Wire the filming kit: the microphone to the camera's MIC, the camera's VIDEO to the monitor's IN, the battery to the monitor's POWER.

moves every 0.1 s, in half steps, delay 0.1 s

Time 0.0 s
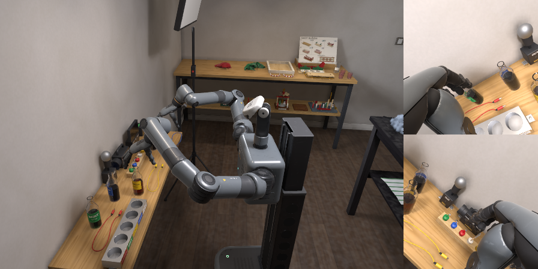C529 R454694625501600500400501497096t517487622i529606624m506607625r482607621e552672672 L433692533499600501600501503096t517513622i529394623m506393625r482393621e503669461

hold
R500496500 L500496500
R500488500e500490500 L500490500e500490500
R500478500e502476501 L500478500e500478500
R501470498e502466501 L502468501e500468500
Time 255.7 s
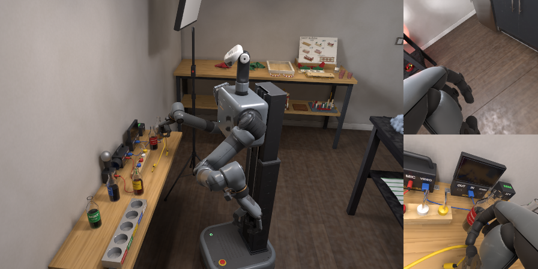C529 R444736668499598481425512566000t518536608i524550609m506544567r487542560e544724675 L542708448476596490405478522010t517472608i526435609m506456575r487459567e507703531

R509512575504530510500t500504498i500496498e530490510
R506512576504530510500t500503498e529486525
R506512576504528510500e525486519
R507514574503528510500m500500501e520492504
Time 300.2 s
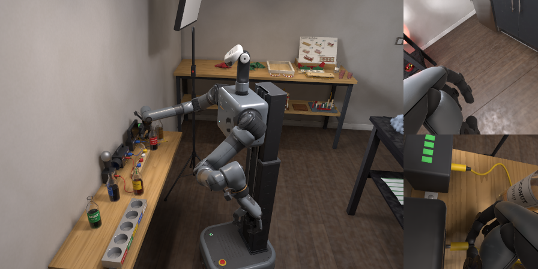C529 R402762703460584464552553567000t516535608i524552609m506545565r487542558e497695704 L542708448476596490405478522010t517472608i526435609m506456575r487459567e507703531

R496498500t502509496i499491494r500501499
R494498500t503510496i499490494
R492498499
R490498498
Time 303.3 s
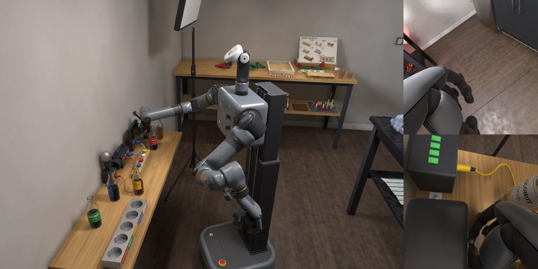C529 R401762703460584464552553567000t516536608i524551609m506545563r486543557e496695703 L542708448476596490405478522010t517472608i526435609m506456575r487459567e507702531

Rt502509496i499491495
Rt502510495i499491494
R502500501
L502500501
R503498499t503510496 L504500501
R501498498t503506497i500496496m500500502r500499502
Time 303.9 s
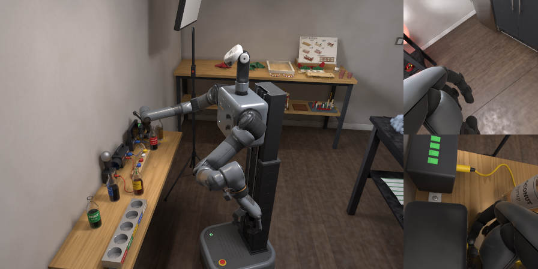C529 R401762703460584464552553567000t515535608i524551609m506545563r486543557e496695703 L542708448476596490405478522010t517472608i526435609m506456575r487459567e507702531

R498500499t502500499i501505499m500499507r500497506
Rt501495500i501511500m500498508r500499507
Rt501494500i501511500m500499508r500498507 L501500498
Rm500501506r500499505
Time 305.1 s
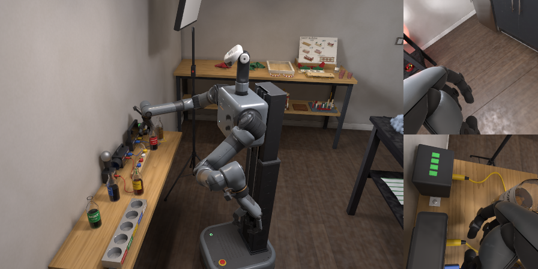C529 R402751703460584463550554568007t517530607i525563609m506544575r487540567e498692707 L542708448476596490405478522010t517472608i526435609m506456575r487459567e507703531

R509430489497494503500
R508428490495490502500
R509426493495488502500e511470522
R509424493492488503500
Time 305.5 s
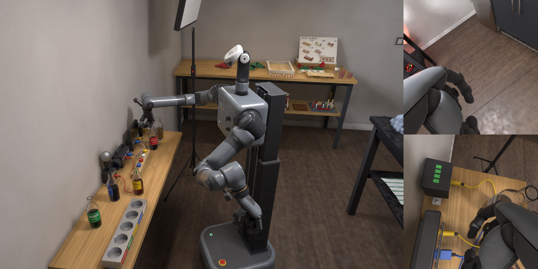C529 R404736700461582458545557569007t517530607i525563609m506544575r487540567e501688711 L542708448476596490405478522010t517472608i526435609m506456575r487459567e507703531

R512426492492486503500
R526430493492484503500
R545438495491482501500
R564446496492482499500
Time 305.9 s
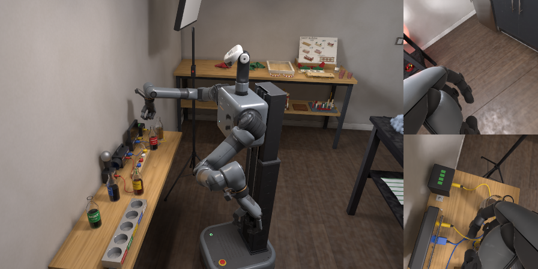C529 R409720698464578449536562570007t517530607i525563609m506544575r487540567e505682716 L542708448476596490405478522010t517472608i526435609m506456575r487459567e507703531

R578452499494480500500e565482526
R587464503494480498500e577460533
R590474502497478497500e582468527
R589482504499478497500e579478517
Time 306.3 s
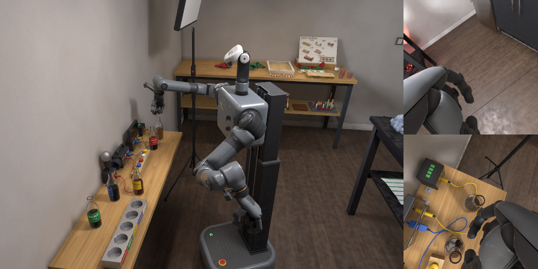C529 R426710698473576441526564572007t517530607i525563609m506544575r487540567e519677722 L542708448476596490405478522010t517472608i526435609m506456575r487459567e507703531

R587490505499480497500e580482511
R569494504499484497500e564482507
R548496504499488497500e542480504
R523498503e523486503
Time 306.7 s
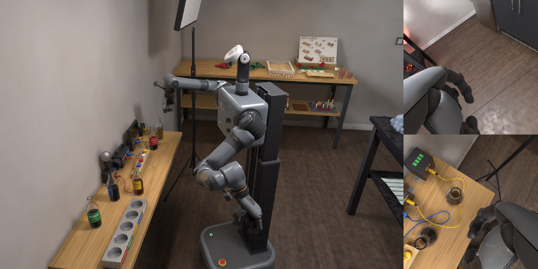C529 R443707698482576438516565575007t517530607i525563609m506544575r487540567e535673724 L542708448476596490405478522010t517472608i526435609m506456575r487459567e507703531

R506502500501498498500
R500502500
hold
hold
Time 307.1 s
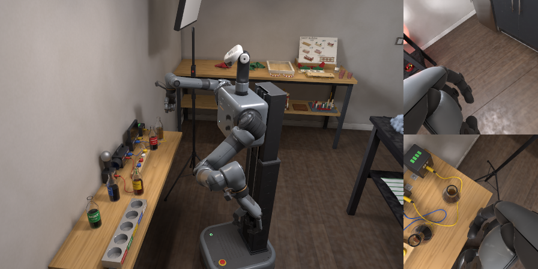C529 R445707699484577438515564575007t517530607i525563609m506544575r487540567e538671725 L542708448476596490405478522010t517472608i526435609m506456575r487459567e507703531

hold
hold
hold
hold
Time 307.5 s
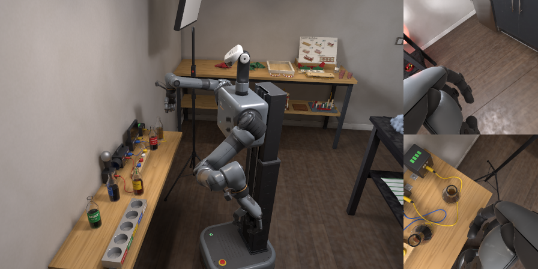C529 R445707699484577438515564575007t517530607i525563609m506544575r487540567e538671725 L542708448476596490405478522010t517472608i526435609m506456575r487459567e507703531

hold
hold
hold
hold
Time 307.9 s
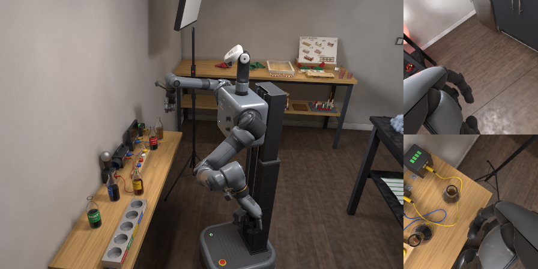C529 R445707699484577438515564575007t517530607i525563609m506544575r487540567e538671725 L542708448476596490405478522010t517472608i526435609m506456575r487459567e507703531

done
